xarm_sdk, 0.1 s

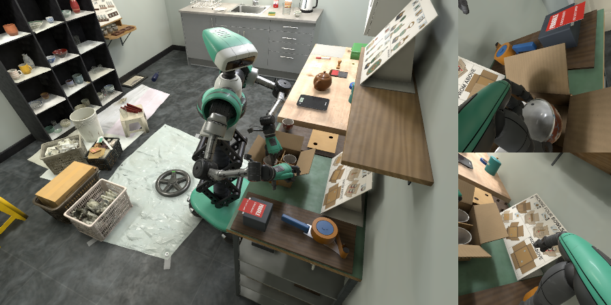R 420 -474 1089, 29 20 -94, 74 58 35, 96, tips 15 -12 123, 24 105 125, 6 106 125, -10 40 66, -21 39 60. L 342 -222 950, 0 0 -100, -46 89 0, 45, tips 15 -6 125, 15 -87 126, 6 -45 62, -10 -43 56, -22 -42 51. Base. Camera 360 -1239 1930, -17 72 -67, 98 20 -4
right.set_servo_cartesian([419.8, -473.6, 1088.8, 159.7, 1.2, 127.7])
right.set_gripper_position(850)
right.move_thumb(15.1, -12.3, 122.8)
right.move_index(24.2, 105.1, 124.5)
right.move_middle(6.5, 106.4, 125.2)
right.move_ring(-9.6, 40.1, 66.0)
right.move_little(-21.4, 39.0, 59.8)
left.set_servo_cartesian([342.5, -221.7, 950.2, 179.9, 0.0, -152.6])
left.set_gripper_position(398)
left.move_thumb(15.1, -5.7, 124.7)
left.move_index(15.2, -86.6, 125.6)
left.move_middle(6.1, -44.7, 62.4)
left.move_ring(-10.0, -42.7, 55.8)
left.move_little(-21.9, -41.7, 50.8)
base.move(0.0, 0.0, 0.0)

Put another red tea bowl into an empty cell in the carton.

right.set_servo_cartesian([419.9, -473.4, 1087.7, 159.5, 1.3, 127.8])
right.move_thumb(14.9, -12.2, 122.7)
right.move_index(24.1, 105.3, 124.6)
right.move_middle(6.4, 106.6, 124.9)
right.move_ring(-9.6, 40.1, 66.1)
right.move_little(-21.0, 39.1, 59.2)
left.set_servo_cartesian([344.7, -220.7, 923.3, 180.0, 0.2, -152.5])
left.set_gripper_position(264)
left.move_thumb(15.3, -20.3, 124.0)
left.move_index(16.0, -72.4, 124.9)
left.move_ring(-10.5, -42.2, 56.5)
left.move_little(-21.4, -41.7, 50.6)
